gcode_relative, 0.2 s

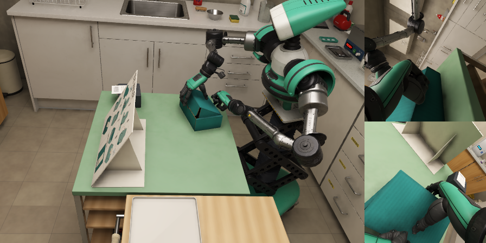R 479 -12 892, -9 -1 -100, 97 22 -9, 96, tips 15 -17 121, 21 103 125, 4 101 125, -12 102 121, -28 100 105. L 374 -23 862, 48 -49 -73, -1 82 -57, 0, tips 21 -45 81, 17 -48 124, 6 -43 74, -10 -40 66, -22 -39 59. Base. Camera 814 1175 1683, -19 -78 -60, -98 17 9

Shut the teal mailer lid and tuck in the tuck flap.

T1 G91 G1 X4.3 Y1.3 Z-1.7 A0.5 B-2.6 C0.1 S89.3
T1 M100 (thumb) 0.0 2.7 0.6
T1 M100 (index) -0.2 -1.2 1.0
